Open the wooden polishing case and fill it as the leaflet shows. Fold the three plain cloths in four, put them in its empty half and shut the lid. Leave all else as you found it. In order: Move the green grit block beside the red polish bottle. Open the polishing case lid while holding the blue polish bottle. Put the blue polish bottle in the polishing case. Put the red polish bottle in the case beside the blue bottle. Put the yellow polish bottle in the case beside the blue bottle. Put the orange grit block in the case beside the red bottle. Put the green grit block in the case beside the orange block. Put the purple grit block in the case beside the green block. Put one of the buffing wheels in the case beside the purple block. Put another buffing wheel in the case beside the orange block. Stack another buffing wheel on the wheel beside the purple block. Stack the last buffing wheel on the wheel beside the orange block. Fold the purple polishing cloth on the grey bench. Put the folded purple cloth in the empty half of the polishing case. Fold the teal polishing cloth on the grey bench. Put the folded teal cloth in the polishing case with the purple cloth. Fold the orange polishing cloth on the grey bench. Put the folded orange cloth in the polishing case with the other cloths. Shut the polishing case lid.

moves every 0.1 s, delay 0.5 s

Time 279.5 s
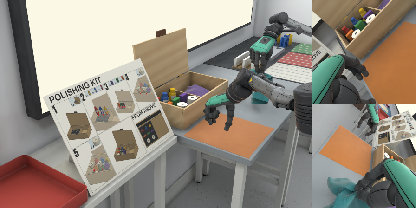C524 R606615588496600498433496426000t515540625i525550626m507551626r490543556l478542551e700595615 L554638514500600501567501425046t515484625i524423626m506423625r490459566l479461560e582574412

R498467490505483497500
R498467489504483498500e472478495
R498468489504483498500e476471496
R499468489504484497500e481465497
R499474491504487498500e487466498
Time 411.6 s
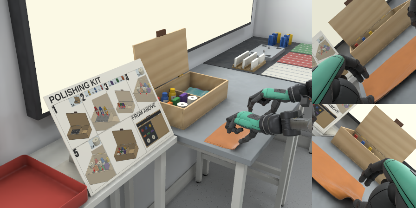C524 R595645548458589517417455534035t515522624i524572625m506572625r490540566l479539559e692621597 L567645508470589534559545433036t515478624i524428625m506428625r490460566l479461560e594574399

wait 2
R501498505499500498500t500499500i500501500m500501500 L498499503498503499500t501501500i500499500m500499500
R502495511498501496500t500498500i500502500m500502500 L496497506495506497500t501502500i500498500m500498500
R503491518498501495500 L494494511493510496500
R504490522497502493500t500498500i500502500m500502500 L494492514492513495500t500503500i500498500m500498500
R505489525497502492500e505485514 L493491516491515494500
R505489526497502493500m500501500e506484515 L493491516491516494500
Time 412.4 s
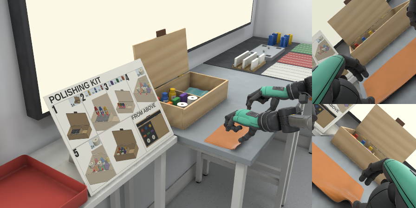C524 R594644549459590517417456534040t515519624i524574625m506574625r490540566l479539559e691620597 L567644508471590534559545433039t514480624i524426625m506426625r490460566l479461560e594573399

R507490528497502494500e512483515 L496493515492517496500
R509492531498502495500e518483515 L500496513494517497500
R511493533498501496500 L503497512495518498500
R512495535499501496500 L504500511495518499500
R512495535499502497500 L504500511495518500500
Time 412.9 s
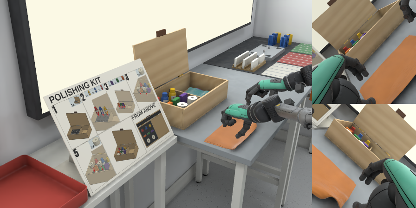C524 R597639560471595513413468538045t515517624i524577625m506577625r490540566l479539559e694614603 L564641515486596525545528415045t515483624i524423625m506423625r490460566l479461560e591575402

R511494535499502497500 L505501511495518500500
R511494535498502497500 L505500511495519500500
R511494535498501497500 L505500511495519500500e487504517
R512495535498502497500 L504500511495518500500
R512495534499502497500 L504501511495518500500
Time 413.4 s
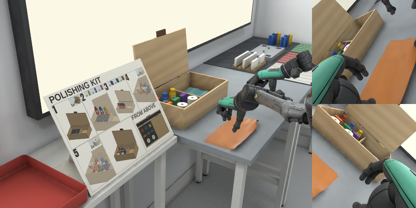C524 R602636576478597511412476542045t515517624i524577625m506577625r490540566l479539559e705606610 L565640521495598518518519403045t515483624i524423625m506423625r490460566l479461560e586578408

R511495530499502498500 L505502511495518499500
R511496527 L505503511496518500500
R511498524500501499500 L506506511496518501500
R511498523500502499500 L507510511496518501500
R511498522500502500500 L507512511496518502500
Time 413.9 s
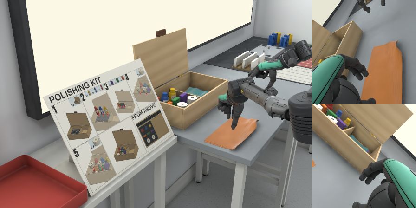C524 R608634591483598508413481545045t515517624i524577625m506577625r490540566l479539559e716596613 L568640525499599511489511401045t515484624i524423625m506423625r490460566l479461560e579581417

R511499522500502500500 L506512510496517502500
R511499522500502500500 L506512509497515502500
R510498521500502500500 L504512507498511501500
R508498518 L502513503499506500500e497503510
R506498513 L500513501
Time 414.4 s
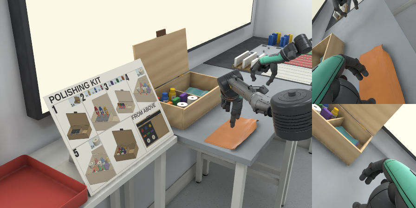C524 R614632605485599508414483547045t515517624i524577625m506577625r490540566l479539559e725588614 L571644531501600503456503410045t515484624i524423625m506423625r490460566l479461560e574586428

R504499507 L500511500
L500509500
L500507499
R500500500 L500506500
L500504500
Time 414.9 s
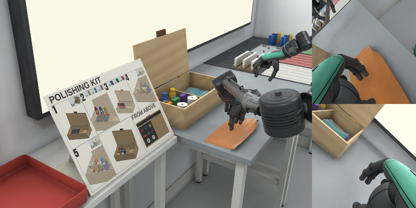C524 R618632615485599509415483549045t515517624i524577625m506577625r490540566l479539559e731583613 L573651534500600500442500419045t515484624i524423625m506423625r490460566l479461560e572588435

hold
L500502499m500499500
Li500499500
hold
hold
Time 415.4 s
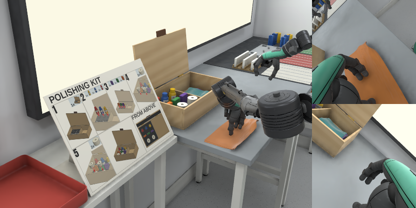C524 R619632615485598509415483549045t515517624i524577625m506577625r490540566l479539559e731582613 L573654534500600500442500419045t515484624i524423625m506423625r490460566l479461560e573590436

Lt500495500i500504500m500504500
L500502500
Lm500504500
Lt500496500i500504500m500504500
Lt500496500i500504500m500504500
Lm500504500
Lt500496500i500504500m500504500
Lt500496500m500504500
Lt500496500i500504500m500504500
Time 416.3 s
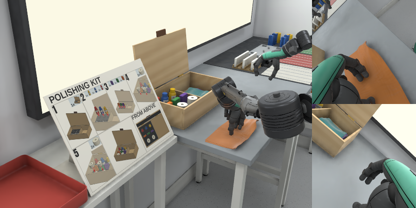C524 R619632615485598509415483549045t515517624i524577625m506577625r490540566l479539559e731582613 L573654534500600500442500419038t515480624i524427625m506427625r490460566l479461560e573590436

Lt500496500i500503500m500504500
Lt500495500i500504500m500504500
Lm500504500
Lt500495500i500504500m500504500
Lt501495500i500504500m500504500
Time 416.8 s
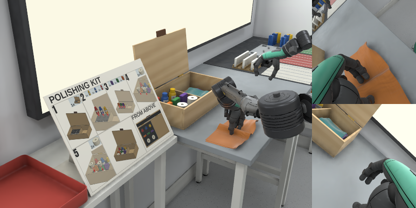C524 R619632615485598509415483549045t515517624i524577625m506577625r490540566l479539559e731582613 L573654534500600500442500419030t515477624i524432625m506433625r490460566l479461560e573590436

Lt501495500m500505500
Lt501495500i500504500m500505500
Lt500495500i500504500m500505500
Lt500495500m500505500
Lt500494500i500504501m500505500
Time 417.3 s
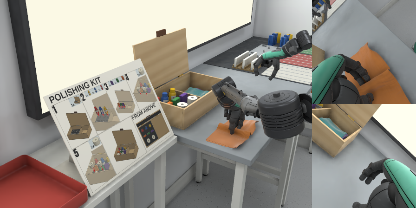C524 R619632615485598509415483549045t515517624i524577625m506577625r490540566l479539559e731582613 L573654534500600500442500419019t514472624i524437625m506439625r490460566l479461560e573590436

L500503499500500500500t500498499i500504500m500506499
Li500505500m500507499
Li500507499m500502499
L500503499
Li500505499
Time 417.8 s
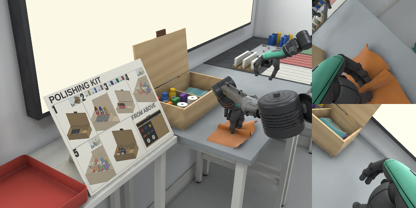C524 R619632615485598509415483549045t515517624i524577625m506577625r490540566l479539559e731582613 L573654534500600500442500419010t515468625i524442625m506444626r490460566l479461560e573590436

Li500504499m499501499
Lt501491498i499503499m499504498r500500499l500500499
Lt502485496i498505498m499507497r500500497l500500497
Lt502480494i497507497m499509496
Lr500500497
